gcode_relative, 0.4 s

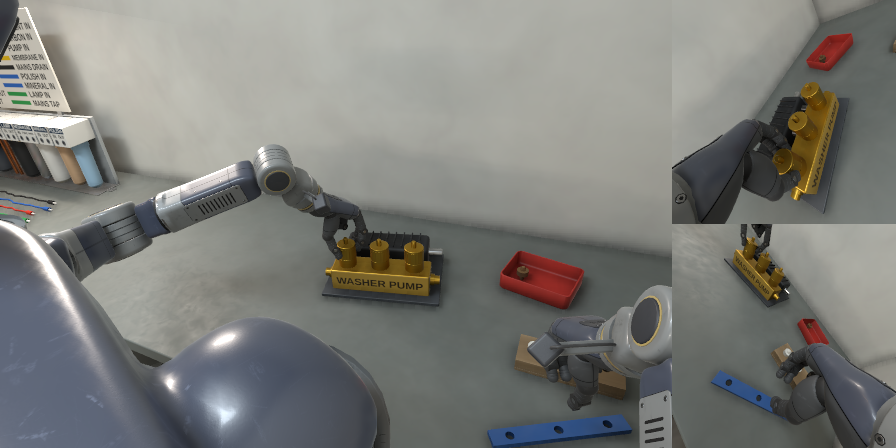R 447 -338 96, 0 0 -100, 84 54 0, 27, tips 15 26 124, 24 68 126, 6 68 125, -10 40 67, -21 39 60. L 597 93 98, 0 0 -100, -91 41 0, 28, tips 21 -27 124, 24 -70 125, 4 -69 125, -10 -43 56, -22 -42 51. Base. Camera -1 -334 594, 69 51 -51, 54 -84 -11

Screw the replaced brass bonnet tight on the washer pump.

T1 G91 G1 X-0.1 Y-0.3 Z-0.1 A0.0 B0.0 C0.0 S26.4
T2 G91 G1 X0.3 Y-0.8 Z0.1 A0.1 B-0.4 C-4.3 S12.7
T2 M100 (thumb) -2.6 -1.0 -2.1
T2 M100 (index) -0.3 0.9 -0.2
